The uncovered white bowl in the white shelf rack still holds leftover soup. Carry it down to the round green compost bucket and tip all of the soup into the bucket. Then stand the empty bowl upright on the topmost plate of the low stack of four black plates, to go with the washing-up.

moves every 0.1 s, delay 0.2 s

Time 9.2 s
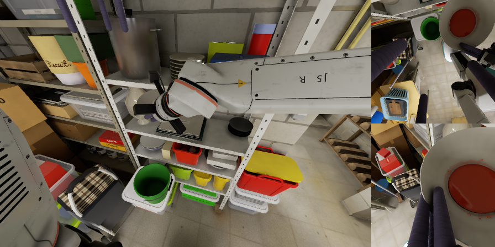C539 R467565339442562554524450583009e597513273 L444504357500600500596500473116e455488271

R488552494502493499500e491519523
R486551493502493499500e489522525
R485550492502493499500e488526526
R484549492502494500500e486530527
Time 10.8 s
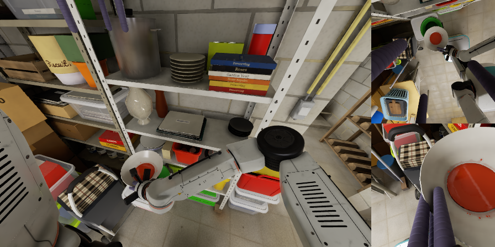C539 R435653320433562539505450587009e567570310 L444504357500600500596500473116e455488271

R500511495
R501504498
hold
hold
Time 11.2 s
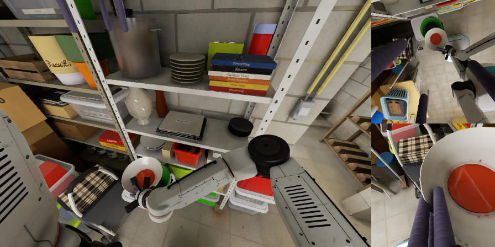C539 R434662318433562540505450587009e564580311 L444504357500600500596500473116e455488271

hold
hold
R501497499503500501500
hold
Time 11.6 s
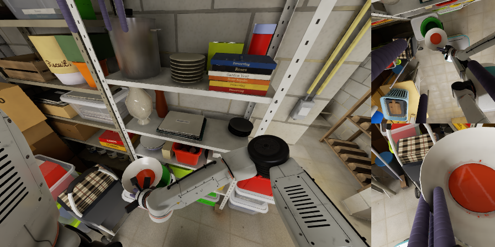C539 R434662318433563540505450587009e564580311 L444504357500600500596500473116e455488271

hold
hold
R499498497501501500500
R497500493499502500500
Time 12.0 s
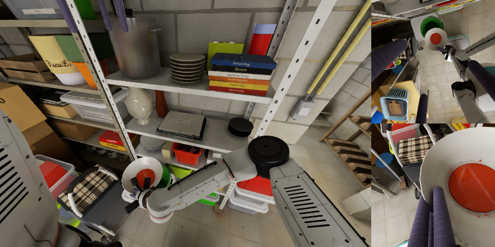C539 R434662318432562540505450586009e564581311 L444504357500600500596500473116e455488271

R492501487495503500500
R488502484492504501500
R485503483489506502500
R484504484487507502500
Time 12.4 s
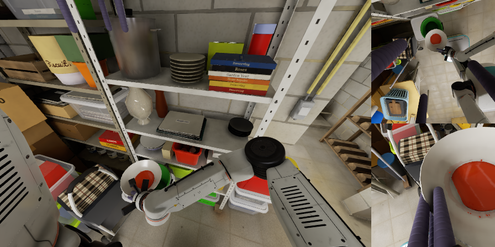C539 R432663314433564538509456590009e562582311 L444504357500600500596500473116e455488271

R484502487485507503500
R486501493485507503500
R488499500486507503500
R489498504487507504500
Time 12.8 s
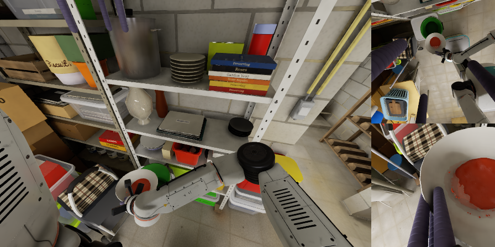C539 R424666308434570528520480596009e557588311 L444504357500600500596500473116e455488271

R491497509488507504500
R494496512489506504500
R495495514490506504500
R497495515490506504500
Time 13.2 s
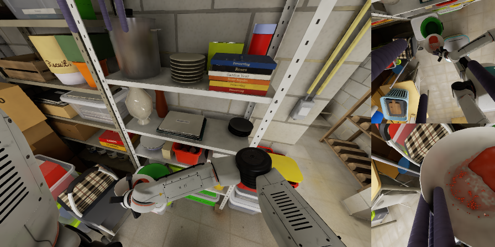C539 R419666311433572519530503595009e556594310 L444504357500600500596500473116e455488271

R498494516491506504500
R498492516491505504500
R499490516491505504500
R500489517491506504500
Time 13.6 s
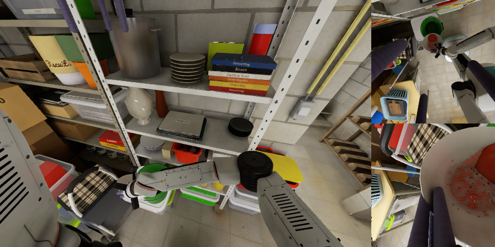C539 R417665318429570512537522590009e558598309 L444504357500600500596500473116e455488271

R501488518491506505500
R502487518491505505500
R503487518491505505500
R504487519491506506500
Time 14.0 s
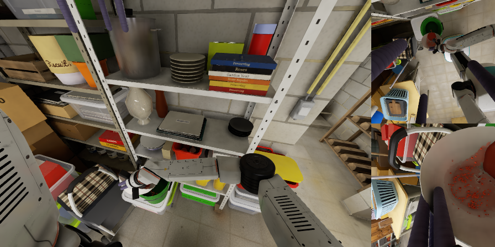C539 R417661326425566507542539582009e560600308 L444504357500600500596500473116e455488271

R506488520490506506500
R507488522489506507500
R508487523489507508500
R510488525488507509500
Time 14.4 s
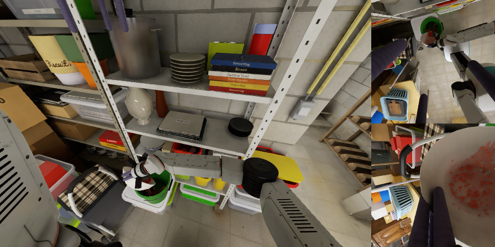C539 R418656336420559503544556570009e563604307 L444504357500600500596500473116e455488271

R513488527488508510500
R515489526488508511500
R517490525488508511500
R518492524488507511500
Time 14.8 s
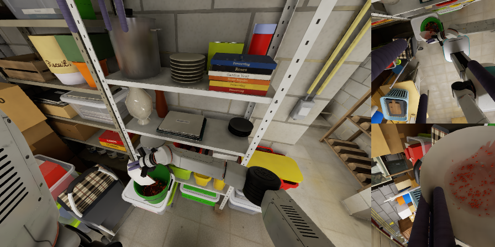C539 R423652347412548503541574553009e567613303 L444504357500600500596500473116e455488270

R517493521489506510500
R515495516491505508500
R510496510495504506500
R506497505497503504500
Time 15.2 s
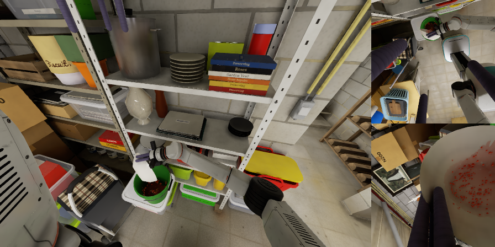C539 R430649358406534504533588535009e569623298 L444504357500600500596500473116e455488270

R503497501497502502500
R502497500
hold
hold
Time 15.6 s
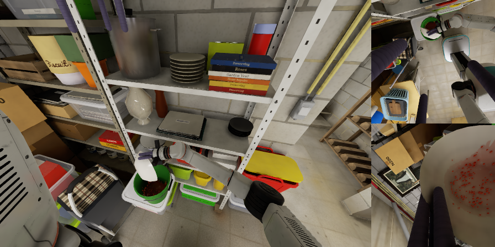C539 R432649360405530506530591529009e570627296 L444504357500600500596500473116e455488270

R501497498499500501500
hold
hold
hold
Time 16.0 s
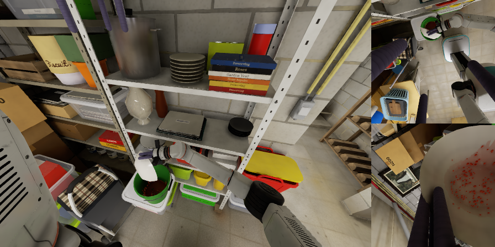C539 R432649361405530506530591528009e570627296 L444504357500600500596500473116e455488270

hold
hold
hold
hold
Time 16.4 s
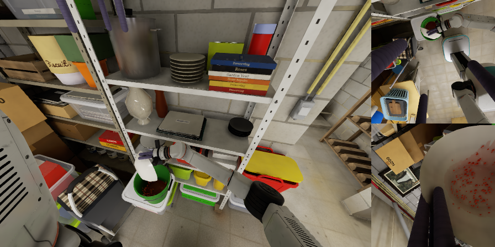C539 R432649361405530506530591528009e570627296 L444504357500600500596500473116e455488270

hold
hold
hold
hold
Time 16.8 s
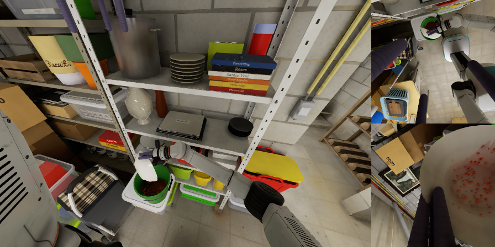C539 R432649361405530506530591528009e570627296 L444504357500600500596500473116e455488270

hold
hold
hold
hold
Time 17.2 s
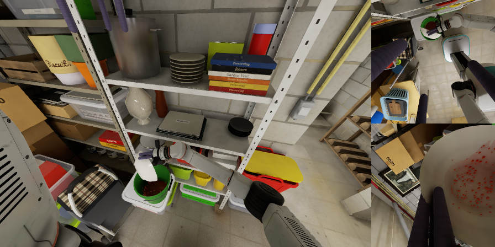C539 R432649361405530506530591528009e570627296 L444504357500600500596500473116e455488270

hold
hold
hold
hold
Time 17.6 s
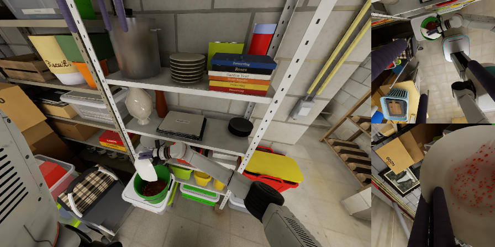C539 R432649361405530506530591528009e570627296 L444504357500600500596500473116e455488270

hold
hold
hold
hold
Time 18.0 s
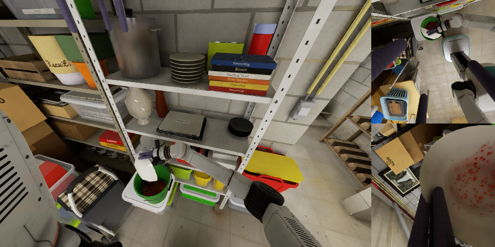C539 R432649361405530506530591528009e570627296 L444504357500600500596500473116e455488270

hold
hold
hold
hold
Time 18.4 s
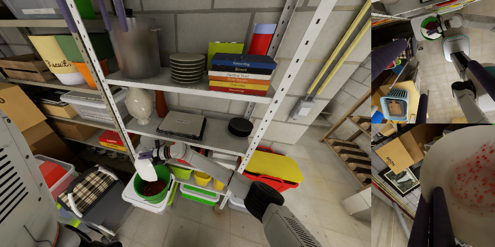C539 R432649361405530506530591528009e570627296 L444504357500600500596500473116e455488270

hold
hold
hold
hold
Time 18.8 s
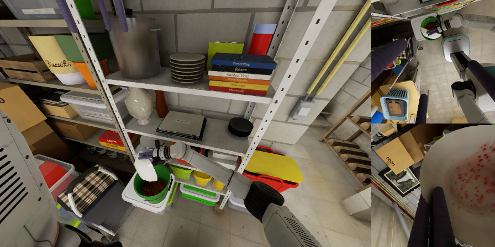C539 R432649361405530506530591528009e570627296 L444504357500600500596500473116e455488270

hold
R499498496501499499500
R496498492502498497500
R492498486505496495500
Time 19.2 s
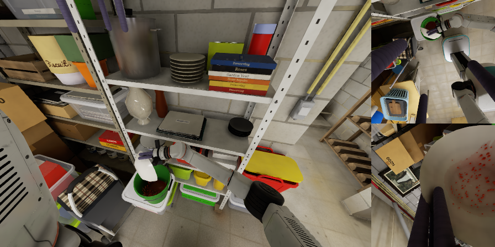C539 R432649360405530506530591529009e570627296 L444504357500600500596500473116e455488270

R489498481507495493500
R486498476510494491500
R485499472512493490500
R486500470513492489500
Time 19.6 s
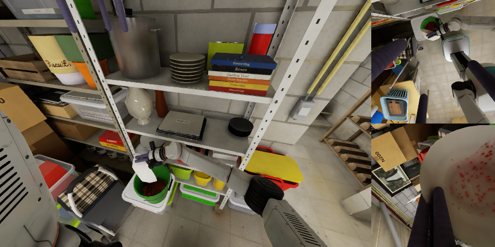C539 R428649354408538503537585539009e570622299 L444504357500600500596500473116e455488270

R488501470513492489500
R490502470513492490500
R491502470514492490500
R493503471514492491500
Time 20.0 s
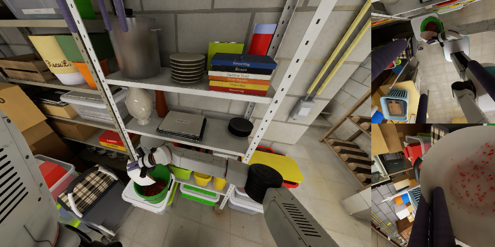C539 R422651342415553502544568559009e568610304 L444504357500600500596500473116e455488270

R494503470515491491500
R498503472515492491500
R501501474515493491500
R507499479516494492500
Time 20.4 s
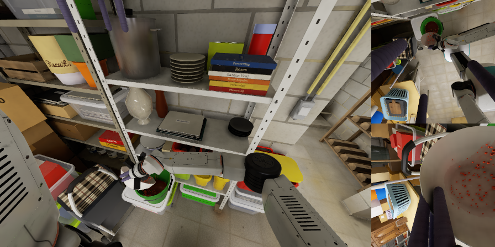C539 R418653330423563505543546577009e564599308 L444504357500600500596500473116e455488271

R515495486517496492500
R523490495517498492500
R529486502517499492500
R536482511517501492500
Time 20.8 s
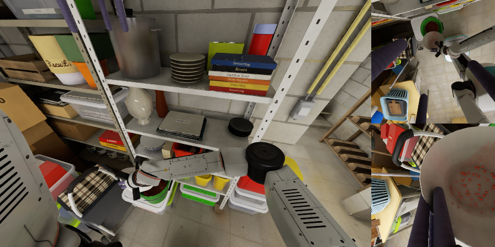C539 R423652323430570517542520589009e562588310 L444504357500600500596500473116e455488271

R541478517517504491500
R544476523516505491500
R545474527515506492500
R547474529514507492500
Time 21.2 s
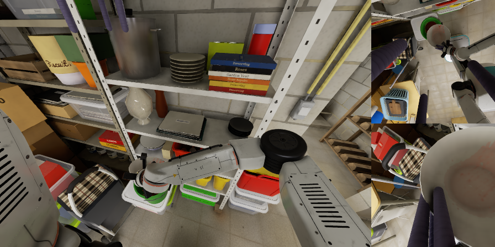C539 R438645328440571536546493589009e569574310 L444504357500600500596500473116e455488271

R547474529513507492500
R548475528511508492500
R549476528510509493500
R550477527510510493500
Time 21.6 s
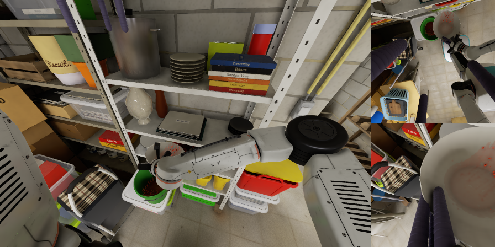C539 R458635341452568555552471580009e579559307 L444504357500600500596500473116e455488271

R552478525509511493500
R554480523507513493500
R555482521505514494500
R557485519503516496500
